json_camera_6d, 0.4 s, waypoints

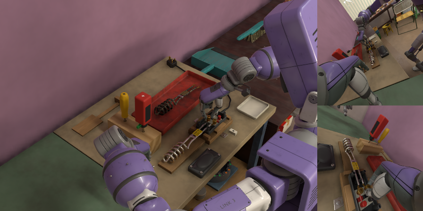R 185 37 1556, -2 77 64, -100 0 -3, 2, tips 15 34 124, 16 59 125, 7 44 64, -10 42 56. L -58 190 1240, -3 76 65, -49 55 -67, 66, tips 15 8 124, 16 -102 125, 6 -43 74, -10 -40 66. Base. Camera 1926, 2 -77 -64
{"right": {"position": [0.185, 0.037, 1.556], "rotation": [0.024, 0.638, -0.769, -1.000, 0.002, -0.029], "gripper": 0.002, "thumb": [0.015, 0.034, 0.124], "index": [0.016, 0.059, 0.125], "middle": [0.007, 0.044, 0.064], "ring": [-0.010, 0.042, 0.056]}, "left": {"position": [-0.058, 0.190, 1.240], "rotation": [0.869, 0.338, -0.361, -0.494, 0.552, -0.672], "gripper": 0.066, "thumb": [0.015, 0.008, 0.124], "index": [0.016, -0.102, 0.125], "middle": [0.006, -0.043, 0.074], "ring": [-0.010, -0.040, 0.066]}, "base": [0.000, 0.000, 0.000]}

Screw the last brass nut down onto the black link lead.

{"right": {"position": [0.185, 0.037, 1.556], "rotation": [0.492, 0.560, -0.667, -0.871, 0.300, -0.390], "gripper": 0.006, "thumb": [0.015, 0.032, 0.124], "index": [0.017, 0.063, 0.126], "middle": [0.007, 0.044, 0.065], "ring": [-0.010, 0.042, 0.056]}, "left": {"position": [-0.058, 0.190, 1.241], "rotation": [0.869, 0.338, -0.361, -0.494, 0.550, -0.673], "gripper": 0.066, "thumb": [0.015, 0.008, 0.124], "index": [0.016, -0.102, 0.125], "middle": [0.006, -0.044, 0.074], "ring": [-0.010, -0.040, 0.066]}, "base": [0.000, 0.000, 0.000]}
